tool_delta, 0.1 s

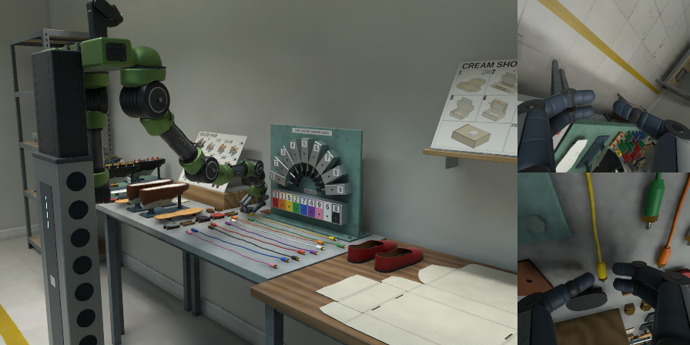R -42 549 2121, -30 94 13, -75 -15 -64, 22, tips 0 -20 129, 12 19 130, -12 19 130. L -915 423 2275, -39 88 26, -84 -46 29, 23, tips 0 20 130, 12 -19 130, -12 -19 130. Base. Camera 564, 0 17 99, 100 1 0

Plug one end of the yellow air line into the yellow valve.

R504497515500499499501t500500500i500500500m500500500 L500500500500500500501t500500500i500500500m500500500 B500500500
